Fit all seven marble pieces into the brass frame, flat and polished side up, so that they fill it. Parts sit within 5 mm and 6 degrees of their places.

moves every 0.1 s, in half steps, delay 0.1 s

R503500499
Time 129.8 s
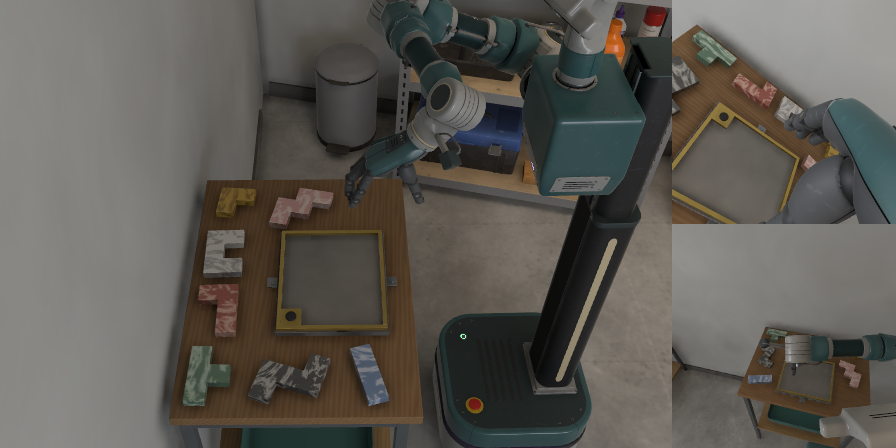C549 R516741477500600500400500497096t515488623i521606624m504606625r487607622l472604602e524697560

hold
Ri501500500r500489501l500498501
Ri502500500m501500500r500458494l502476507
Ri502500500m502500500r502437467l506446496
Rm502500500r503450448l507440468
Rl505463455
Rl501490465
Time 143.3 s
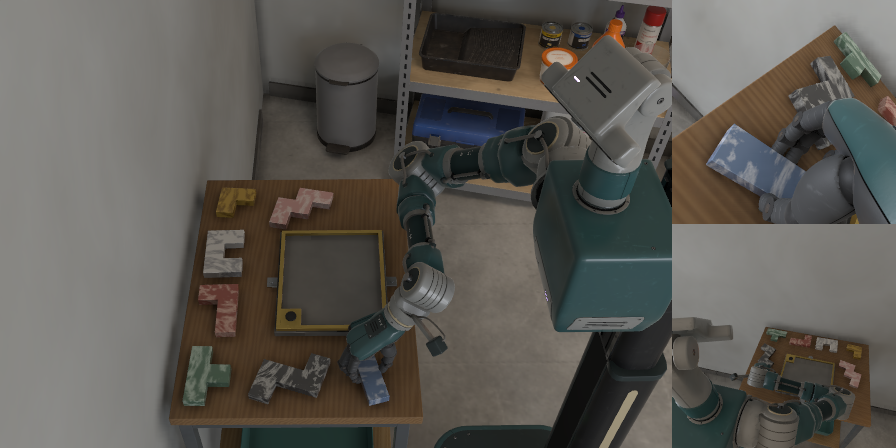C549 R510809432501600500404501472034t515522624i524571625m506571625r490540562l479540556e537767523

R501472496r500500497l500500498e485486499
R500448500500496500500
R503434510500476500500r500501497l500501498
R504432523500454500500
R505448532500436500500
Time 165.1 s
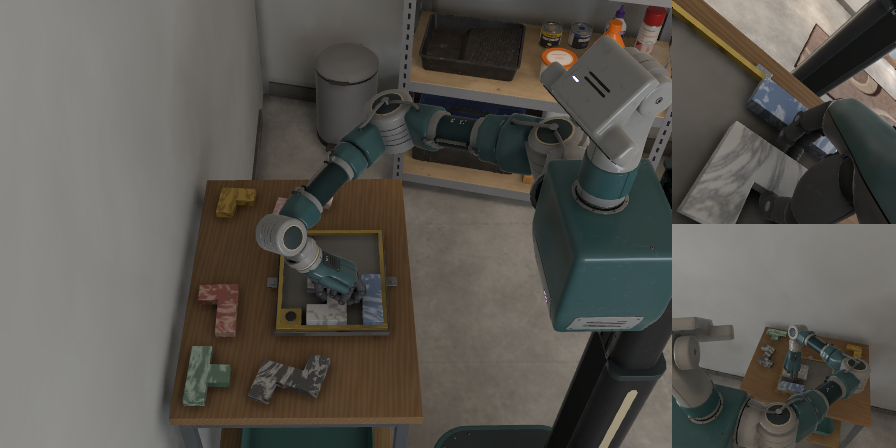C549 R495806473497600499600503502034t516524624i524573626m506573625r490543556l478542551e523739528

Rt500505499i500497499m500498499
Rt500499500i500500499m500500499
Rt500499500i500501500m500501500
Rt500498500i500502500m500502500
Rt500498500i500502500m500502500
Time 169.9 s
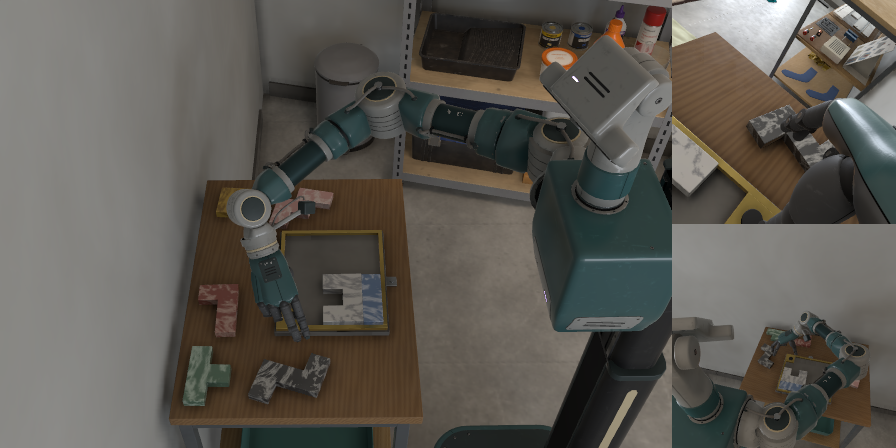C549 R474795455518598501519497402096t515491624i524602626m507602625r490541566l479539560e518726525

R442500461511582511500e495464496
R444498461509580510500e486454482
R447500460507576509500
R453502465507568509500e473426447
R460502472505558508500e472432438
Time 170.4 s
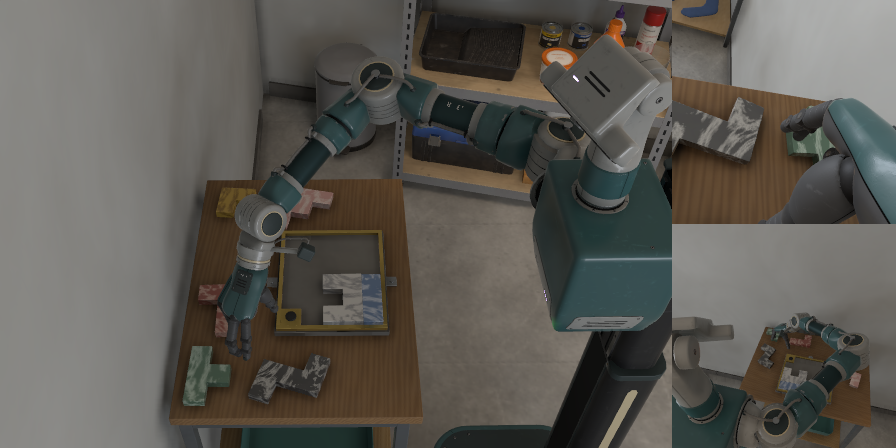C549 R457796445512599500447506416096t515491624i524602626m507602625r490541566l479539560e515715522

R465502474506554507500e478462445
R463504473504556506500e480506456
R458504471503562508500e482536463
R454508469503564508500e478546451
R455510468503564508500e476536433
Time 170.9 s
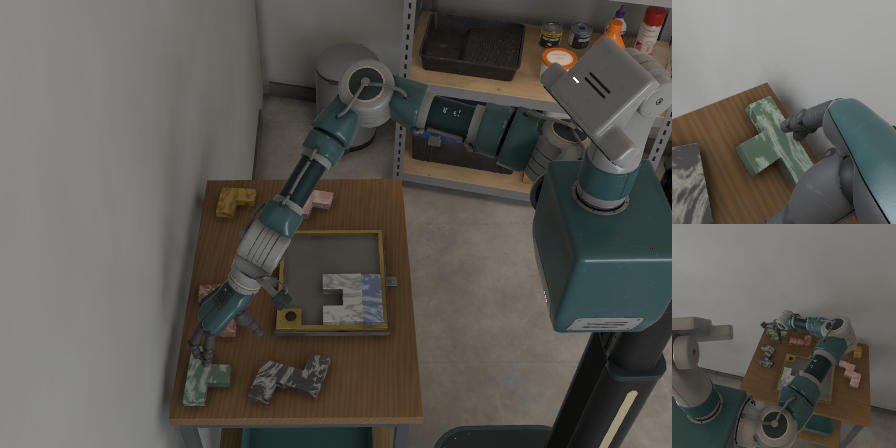C549 R445797437506600500410505457096t515491624i524602626m507602625r490541566l479539560e509709508

R460514470503558508500e479530427
R474518479502542507500e486526443
R487518489500524504500
R497512497501510503500
hold
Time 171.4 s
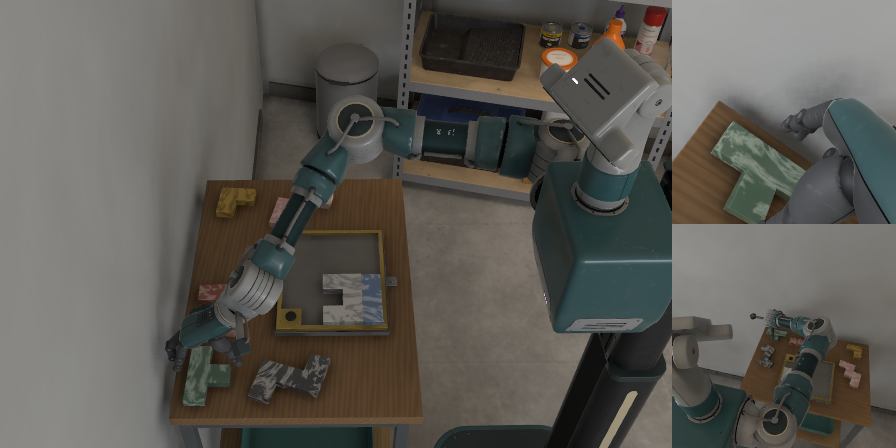C549 R436801431501600499400501500096t515491624i524602626m507602625r490541566l479539560e505716494

R503500499502500501500
hold
R501504498t500505500i500498500m500496500
R500522500502500501500t500506500i500497500m500495500
R500538500503500499500t500505500i500497499m500495500
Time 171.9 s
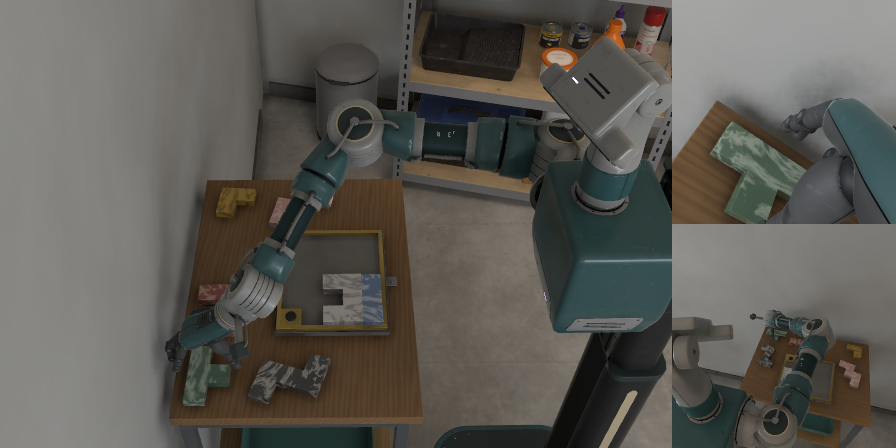C549 R436802431500600500400500501094t515493624i524601626m507601625r490541566l479539560e505717493

R501540498t500505500i500496499m500495500e500540489
R501530498t500506500i500496500m500495500e501540496
Rt500506500i500494500m500495500e502526501
R502502501t500501500i500494500m500495500
Ri500495500m500499500
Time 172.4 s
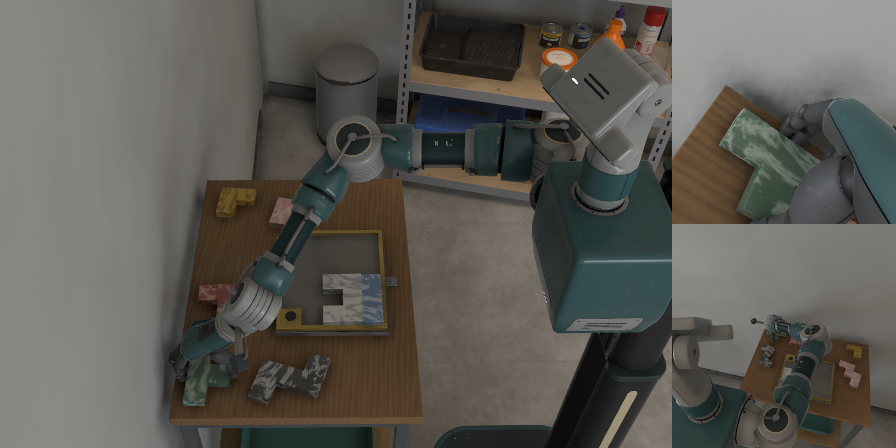C549 R435810432501600501400501501078t516501624i524594625m507593625r490541566l479539560e505724492

Rt499506500i500498500m500498500
Rt500515501i499496501m500495500r500500498l500501498
Rt500522500i499492501m500492500r500500497l501500497
Rt501522500i499490501m500491500l501501497
Rm499490499r500500497l501501497
Rr500500497
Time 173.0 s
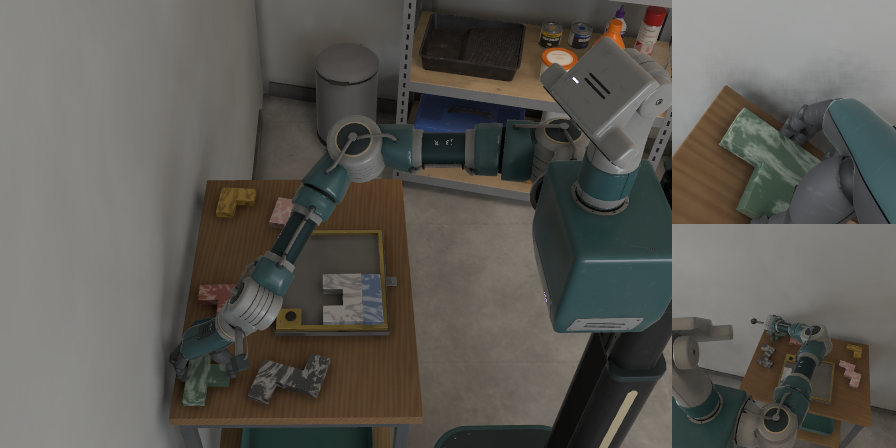C549 R435810432501600501400501501074t515503625i524592626m507592625r490541563l479539557e505724492

Rl500500498
R503492499r500500497l500500498
R503470499
R508444501499506502500r500501497l500501498
R525426514499520502500
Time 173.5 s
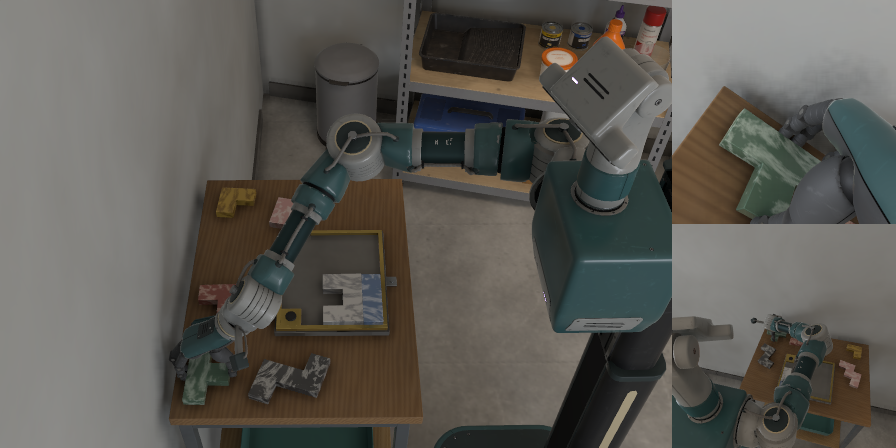C549 R435808432501600501400501501074t515503625i523592626m506591625r490541559l479540554e505723493

R546430531500538500500e503452527
R566452547500558500500t500521499r500501498l500501498e506460524
R577474555500570500500e505482521
R582488559501576498500e507496522
R581494561501576498500e505500519
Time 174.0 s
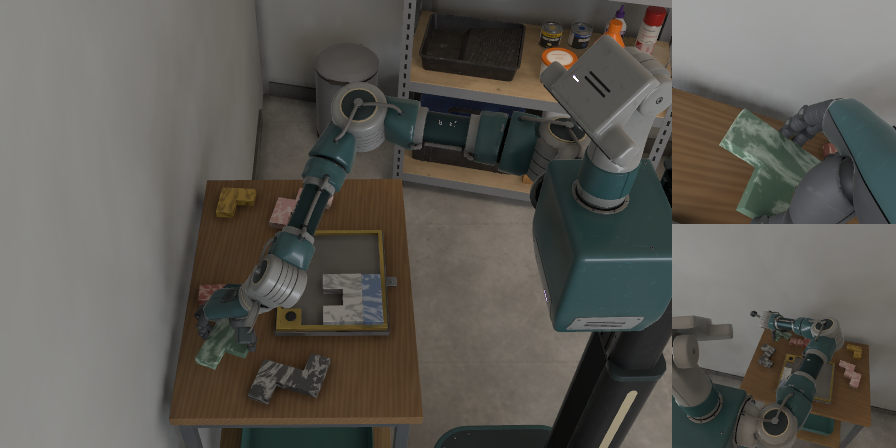C549 R448794442500600500409500541074t515503625i523592626m506592625r490542556l478542551e507713501

R584500560501576498500
R584502560501576498500
R584508560501576496500e508520524
R578512558501574498500e508520523
R570516551503566499500e511522528
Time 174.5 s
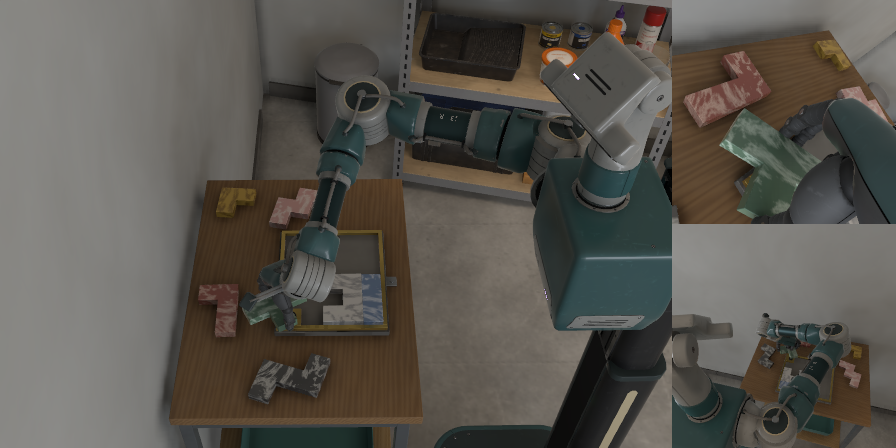C549 R470794458500600499458501591074t515503625i523592626m506592625r490542556l478542551e509716508

R559520542501552498500
R539526526501534498500
R521524512501518498500
R509514504501508498500
hold
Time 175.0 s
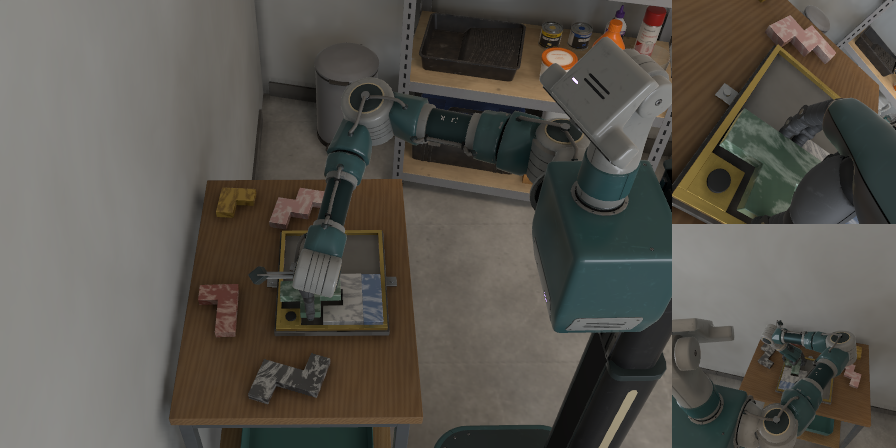C549 R482799468499600499497501600074t515503625i523592626m506592625r490542556l478542551e511722514

hold
hold
R503504497502500501500
R503508497503500503500
R501506496
R501504498
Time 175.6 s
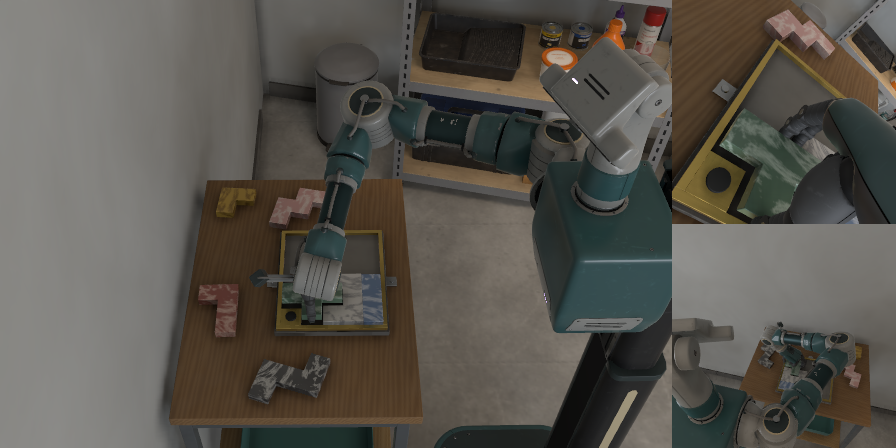C549 R483801468499600500499500600074t515503625i523592626m506592625r490542556l478542551e511723513

R503506499
R503506499
hold
hold
R503498497
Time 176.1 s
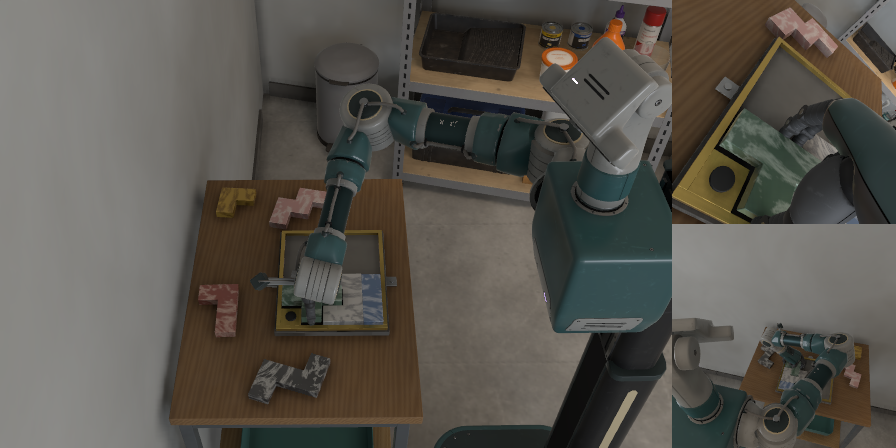C549 R482803468498600500498500600074t515503625i523592626m506592625r490542556l478542551e511724513

hold
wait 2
R501506498
R501514498
R501512498
R501506496
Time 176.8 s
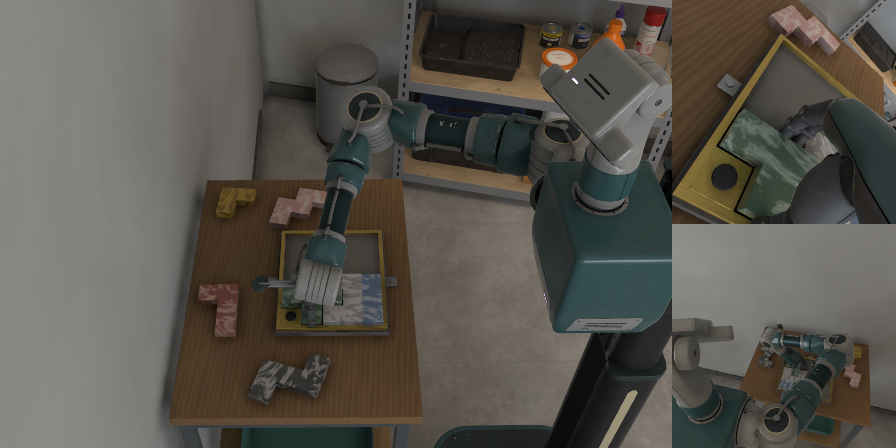C549 R482805468499600500499500600074t515503625i523592626m506592625r490542556l478542551e511725512

R501502496500498500500
R501502496t500515500i500492500m500492500r500501500
Rt500505500i500497500m500497500
Rt500499500i500501500m500501500r500499500
Rt500499500i500501500m500501500r500499500
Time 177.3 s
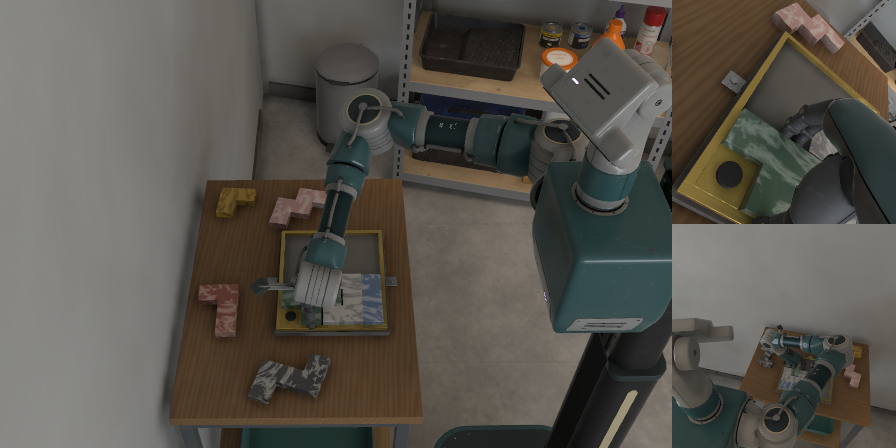C549 R482806468499600500498500600075t515503624i523592625m506592625r490543556l478542551e511726512

Rt500498500i500502500m500502500
Rt500498500i500502500m500502500
Rt500494500i500505500m500505500r500500501l500499501
R503500499t500493500i500504500m500504500r500498503l501497503
Rt501494500i500502500r500499506l500499504
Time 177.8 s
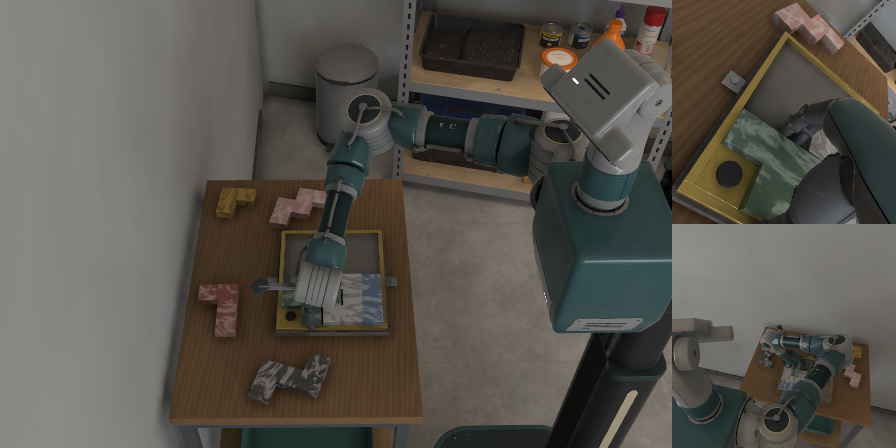C549 R482806468499600500498500600085t515498624i524598625m506597625r490542556l478541551e511726512

Rr500499504l500499503
Rt500501500l501500505
Rr499501504
Rl501500504
Rl500500502
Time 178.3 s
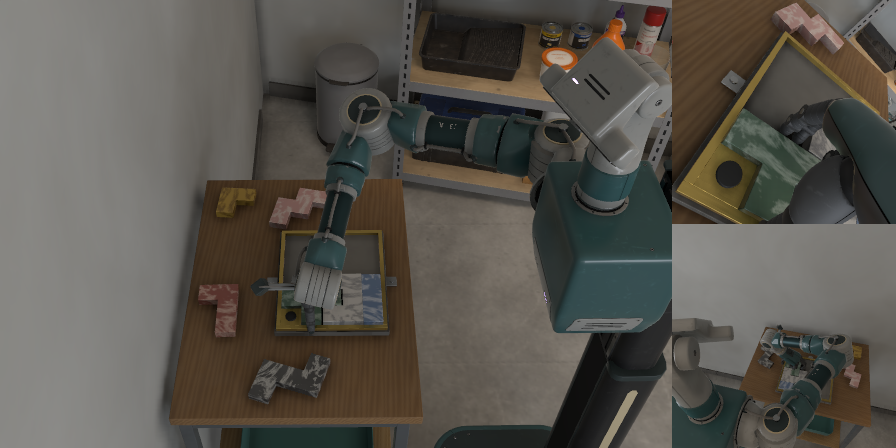C549 R482806468499600500498500600089t515495624i524599625m506598625r490541563l479539558e511726512

Rr500500502
R503496499
R502474501r500499501
R497452507500496500500t500497500i500503500m500503500
R475454542500476500500t500496500i500504500m500504500e517458541
R455470579500456500500e534454569
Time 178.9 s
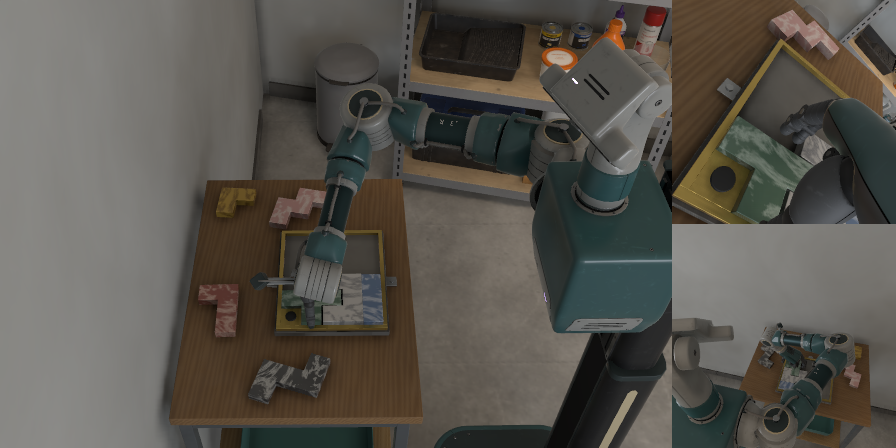C549 R482801469499600500496500600090t515494624i524600625m506599625r490540566l479539559e511723514

R445482599500446500500e546462582
R443488603502444501500e556470584
R442492600502444501500e559476576
R442494600500442500500e563480571
R442494602499442502500
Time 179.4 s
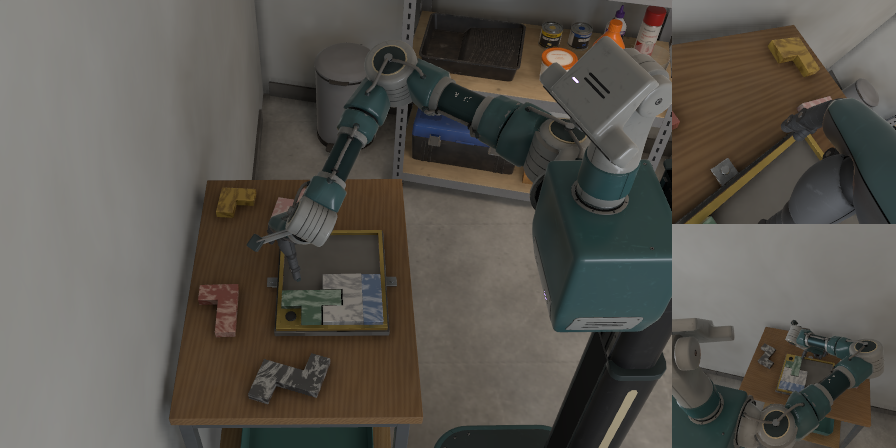C549 R467796494500600500451500587096t515491624i524603625m506602625r490540566l479539559e524713534

R441496604501442503500
R442500602501444503500
R442502602499444502500e543504534
R446504597499446502500e523498518
R448506591499450502500e507502505
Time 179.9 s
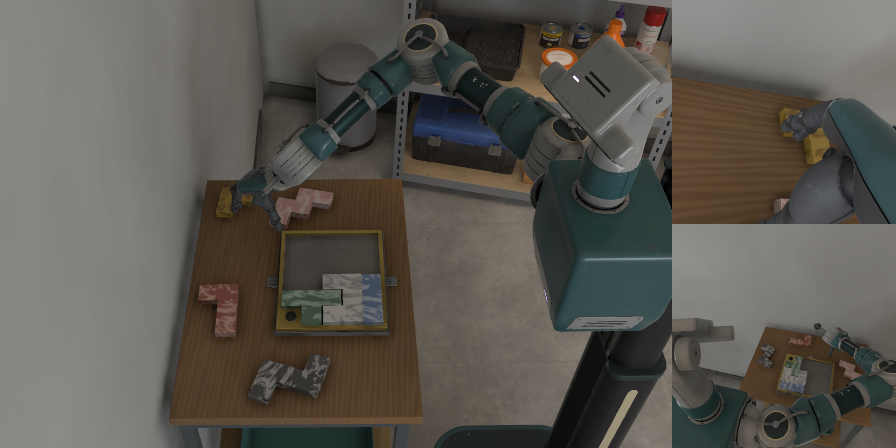C549 R451796522501600500413501549096t515491624i524603625m506602625r490540566l479539559e539712548

R453506578501456503500
R460504566500462504500
R468508556500470504500
R478514541501478503500
R488518521501486503500
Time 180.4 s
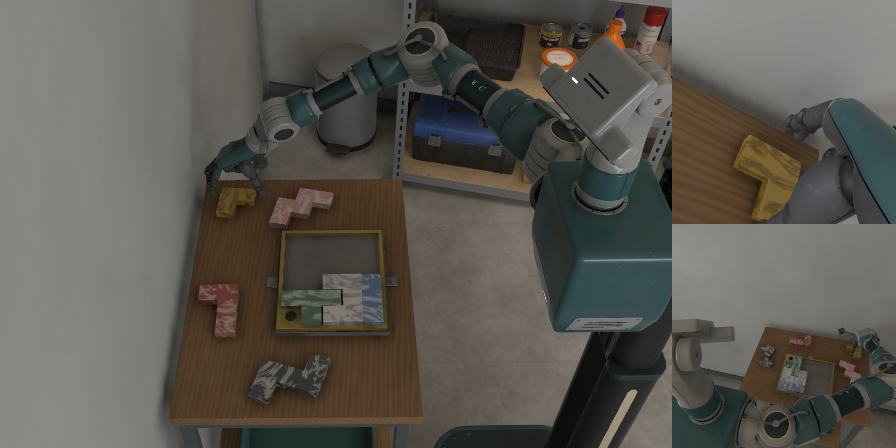C549 R439799543501600500401501512096t515491624i524603625m506602625r490540566l479539559e539715548

R495510507
R502502501
R505498498500500500500
hold
R503498497
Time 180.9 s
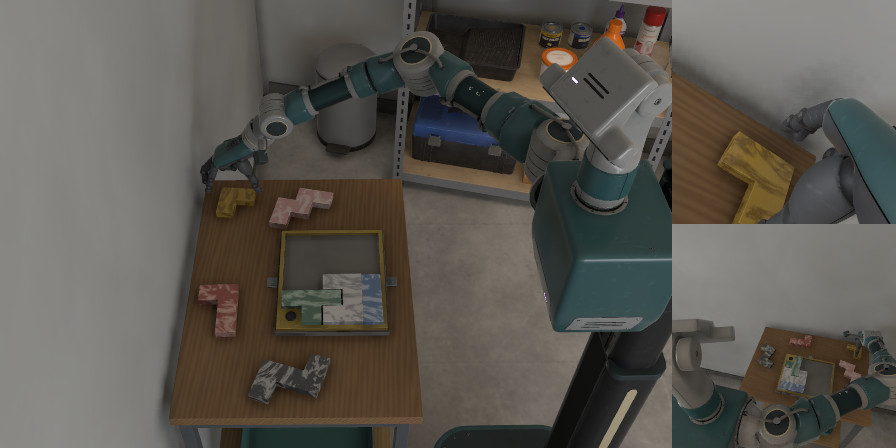C549 R437802546500600500400500506096t515491624i524603625m506602625r490540566l479539559e537719547

hold
hold
R504498495
R505498493
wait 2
R503500499t500501500
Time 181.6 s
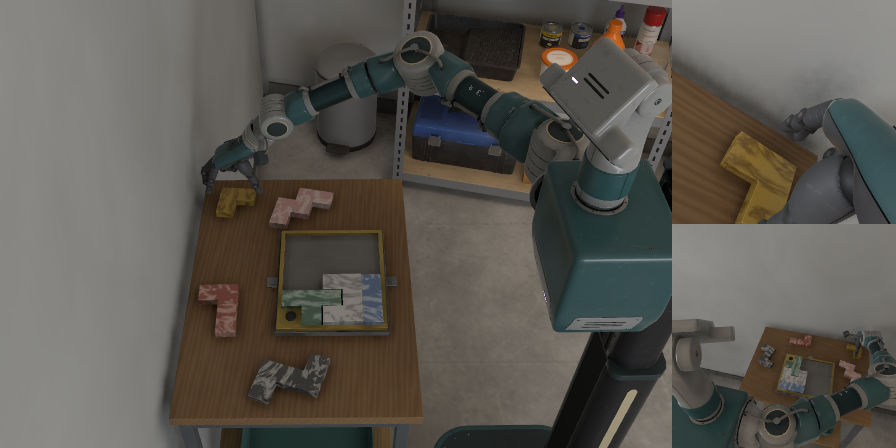C549 R437802546500600500400500506096t515491624i524603625m506602625r490540566l479539559e537719547

R506516500503500499500t500506500i500496500m500495500
R509532499
R505536498t500505500i500496500m500495500
R503530497t500505500i500496500m500495500
R503516497502500501500t500506500i500496500m500495500
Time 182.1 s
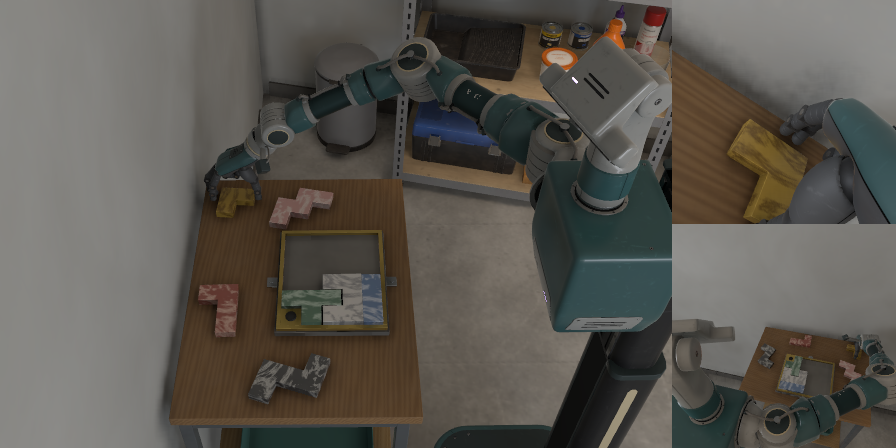C549 R438809547501600501400501506085t515498624i523598626m506597625r490540566l479539559e536722546

Rt500506500i500496500m500495500
Rt500501500i500496500m500495500
Ri500496500m501500500
Rt500505501i501500500m500499500
Rt500514501i500498501m500496500r500500498l500500498
Rt501521500i500494501m500492500r500500497
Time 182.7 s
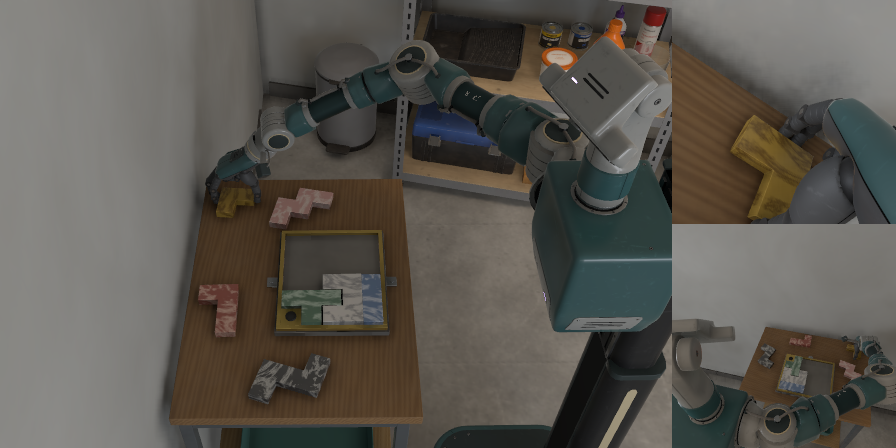C549 R438810547501600501400501506076t515501624i524593626m506593625r490540566l479539559e536723545

Rt501521499i499491500m500490499l501500497
Ri499490500m500489499r500500497
Rt500519499r500500497l501501498
R504492495l501501498
R504472495r500500497l500500498e501488503
R507448494500502500500l500500498e510470508
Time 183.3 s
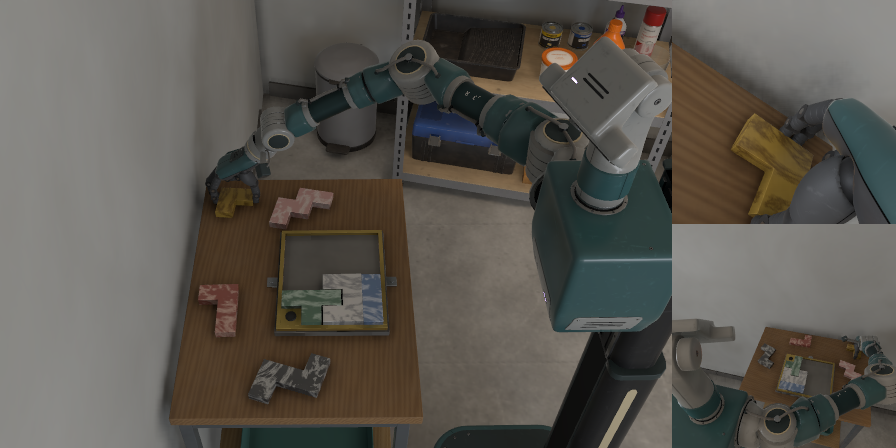C549 R438810546501600501400501506074t515504625i524593625m506593625r490540561l479540555e536723545

R527434485500512500500e527458523
R549432472500526500500r500501498l500501498e549460534
R568450462498538499500e558484537
R580472454498546499500e552500531
R590486449501554498500t501519499r500501498l500501499
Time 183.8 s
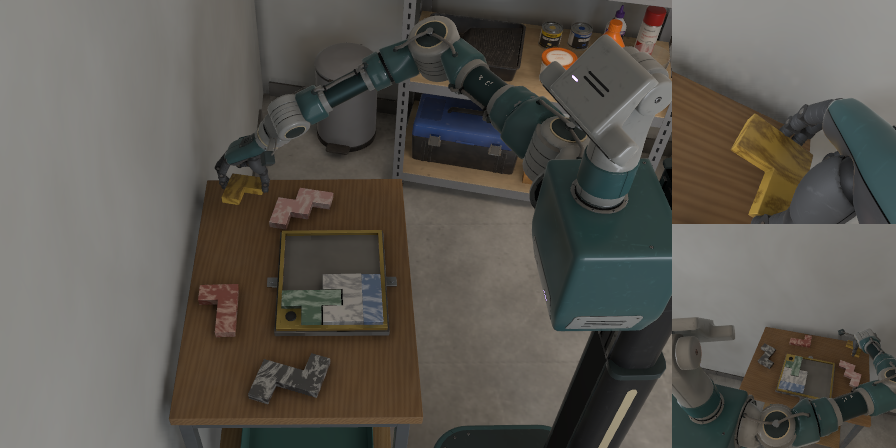C549 R447795542501600501403501523074t515504625i524593625m506593625r490541558l478541552e546714552

R596488445500560500500
R604492441500562500500
R607498440499564497500r500502499
R608502441499564497500
R607506440500564496500e476502489
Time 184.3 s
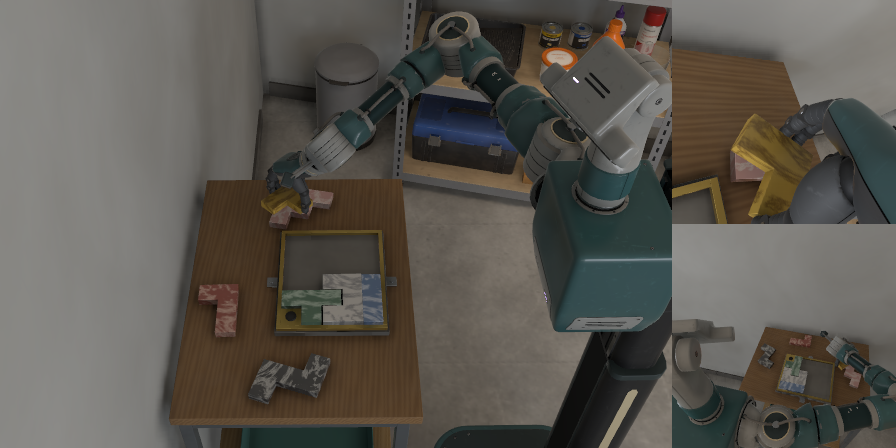C549 R473793527499600500430499571074t515504624i524593625m506593625r490542556l478542551e554715557

R607508440500564496500e468502483
R606512442500562496500e463512479
R602520447500558496500e467522481
R589526453500552496500e467522481
R565530465501538496500
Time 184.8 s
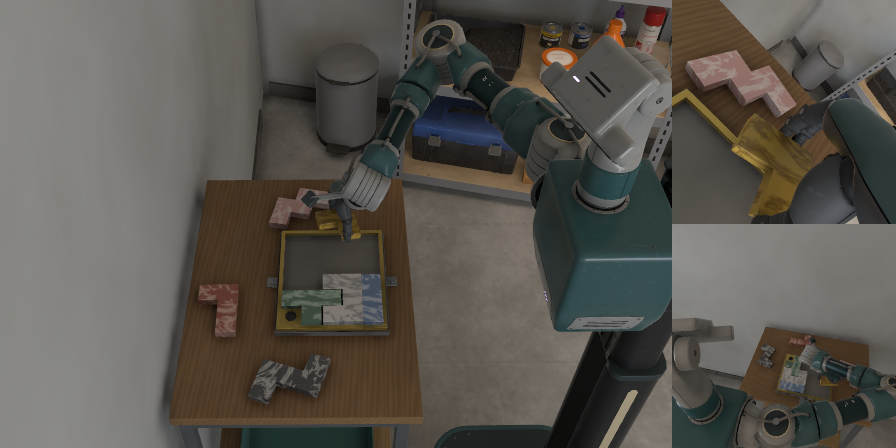C549 R500795512499600499480500598074t515504624i524593625m506593625r490543556l478542551e547718553

R534534479501520496500
R514530492
R505516498
hold
hold
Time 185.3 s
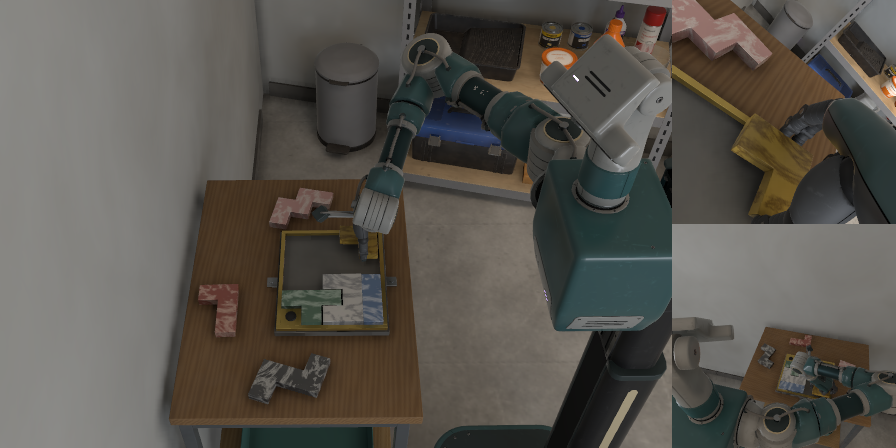C549 R508802508500600500498500600074t515504624i524593625m506593625r490543556l478542551e542722549

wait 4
R501500498
hold
R503498499
hold
hold
R503502499501500498500
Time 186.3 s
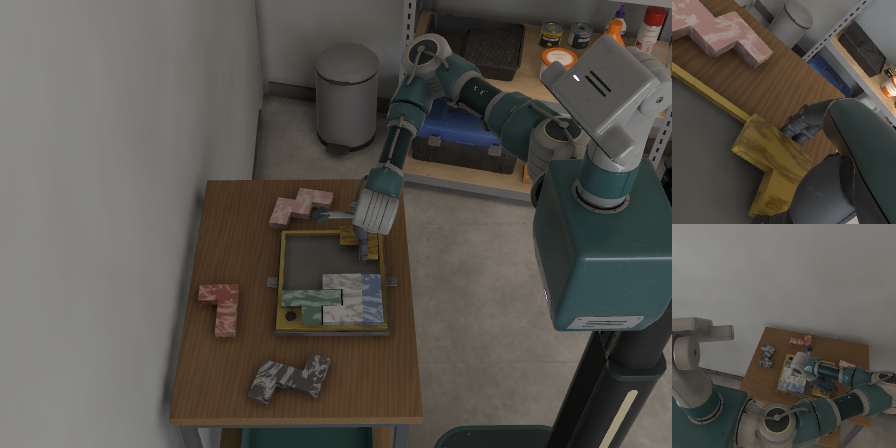C549 R509803508500600500498500600074t515504624i524593625m506593625r490543556l478542551e542722549

R503506497503500497500
R503508497
R501508496
R503506499
R503502499
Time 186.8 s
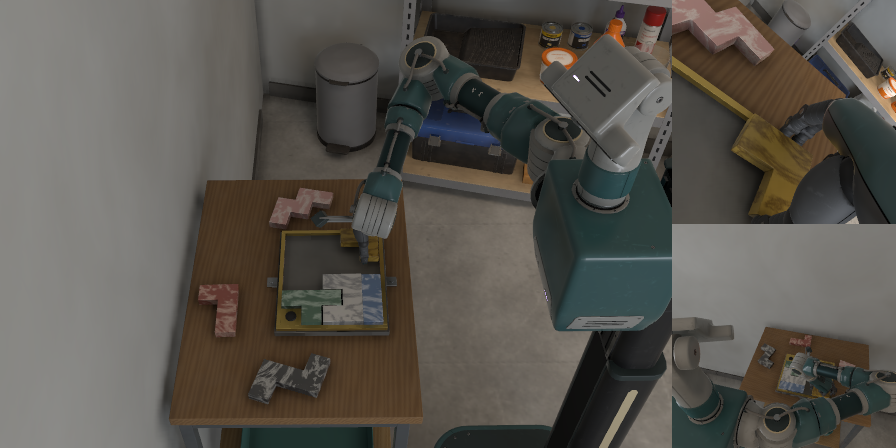C549 R509805508502600501498499600074t515504624i524593625m506593625r490543556l478542551e540723549

R504500501
R506498502
R506500502
R504502500t501515500i499493501m500492500
R503502499t500506500i500497500m500497500
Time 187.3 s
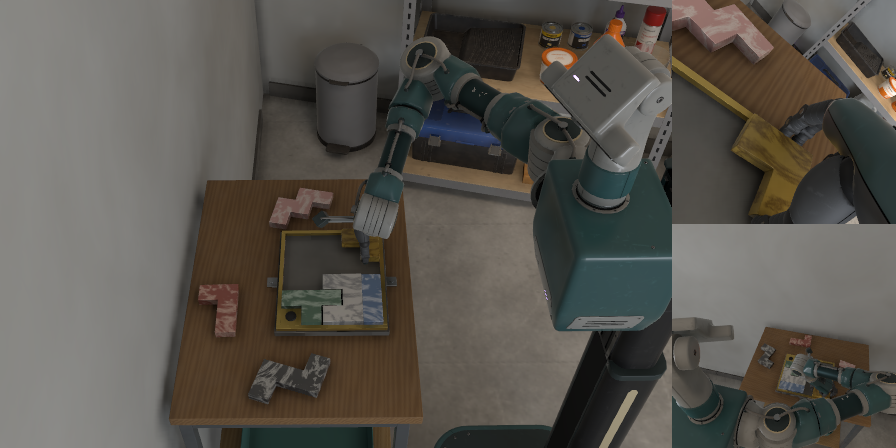C549 R509805508501600501498499600074t515504624i524592625m506592625r490543556l478542551e541723549

Rt499500500i500501500m500501500
Rt500499500i500501500m500502500
Rt500499500i500502500m500503500
Rt500499500i500503500m500503500
Rt500495500i500505500m500506500r500499501l500500501
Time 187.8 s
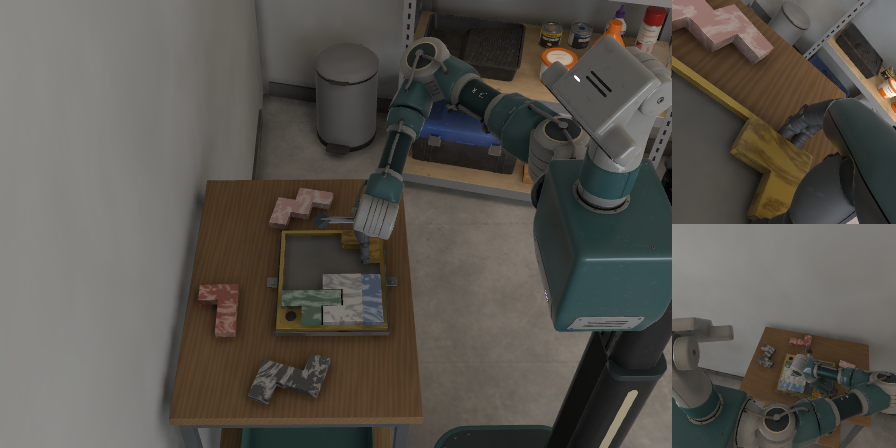C549 R510806509502600502498498600078t515501624i524594625m506593625r490543556l478542551e541724549

Rt500494500i500503500m500508501r500498504l501498503
Rt500496500l501497504
Rm499500500r500499506l501497504
Rm500498500l500500505
Rm500498500r500500502
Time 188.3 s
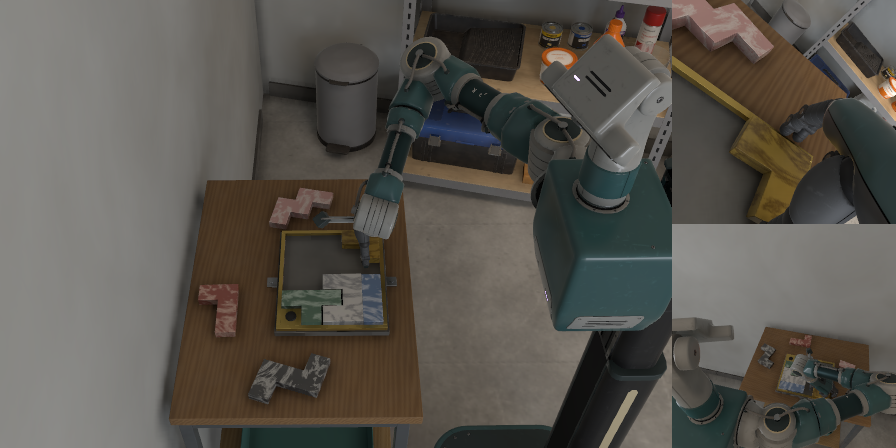C549 R510806509502600501498499600089t515495624i524598625m506600625r490541561l479538556e541724549

Rr500500502
Rm500499500r500500502
Rl501500501
R501496498r500500502
R501476498
R497454503t500498500i500502500m500502500r500499501
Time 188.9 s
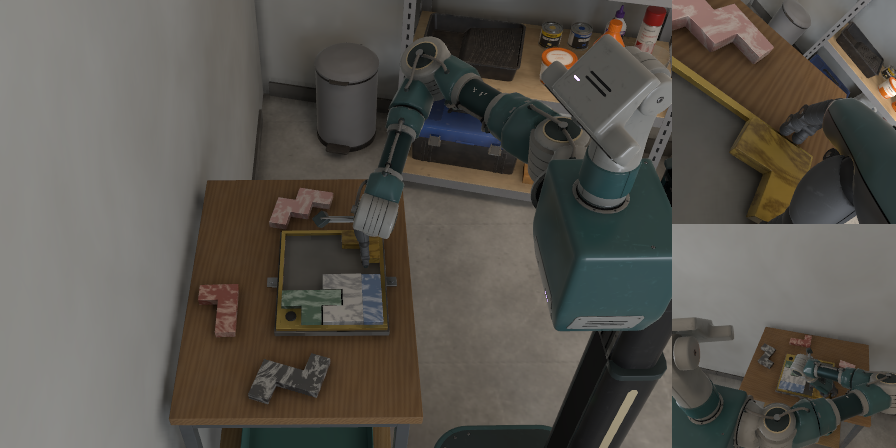C549 R509805509502600501498499600088t515495624i524598625m506598626r490541565l479539560e541724549

R471452530500506500500t500496500i500504500m500504500
R442464561500512500500t500497500e525472518
R423478578499514502500e517478511
R417490582499514502500e507486505
R417496582499516502500
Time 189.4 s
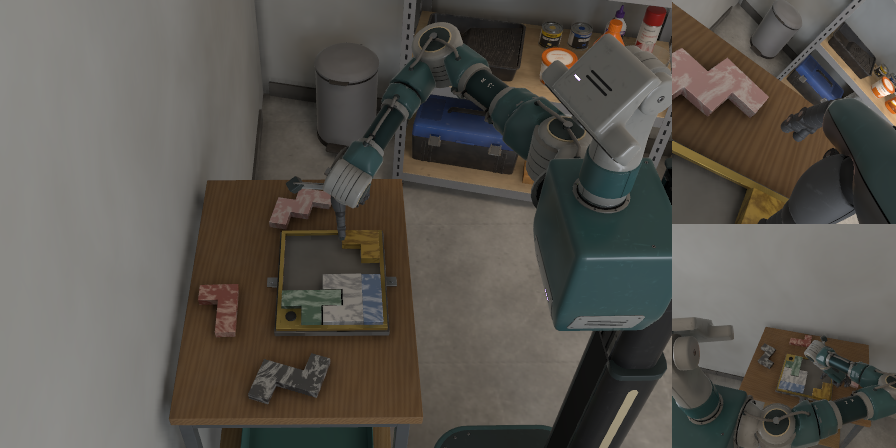C549 R496796522501600500507499600096t515491624i524602625m506602626r490540566l479539560e546718552

R420502581499516502500
R427508573499512504500
R440514561501510503500
R461520541501508503500
R478524519501504503500
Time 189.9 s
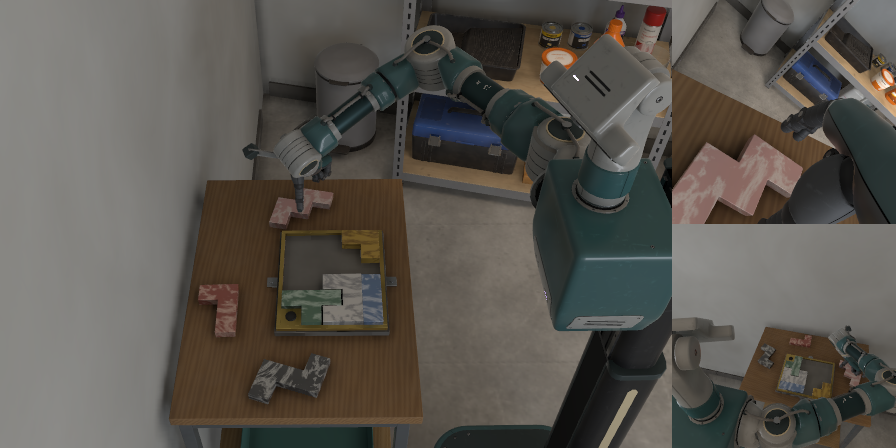C549 R476798542501600499519501598096t515492624i524602625m506602626r490540566l479539560e542718550

R493518506
hold
hold
hold
R503518499503500499500t500502500i500498500m500498500
